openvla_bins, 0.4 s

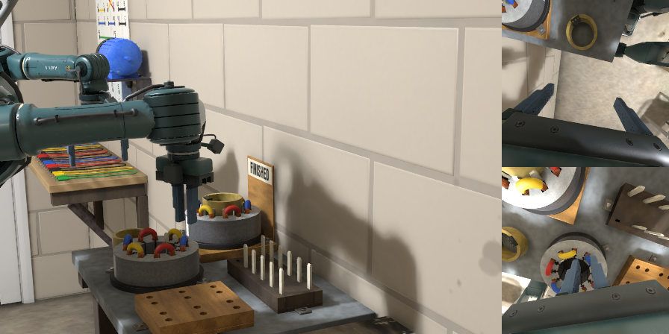R -130 99 1505, 2 98 20, 83 10 -55, 20. L -351 -21 1736, 3 98 21, -92 11 -38, 110. Base. Camera 1367, -2 -98 -20

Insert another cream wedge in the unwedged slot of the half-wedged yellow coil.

176 139 109 128 182 140 46 128 128 128 128 128 128 255 128 128 128
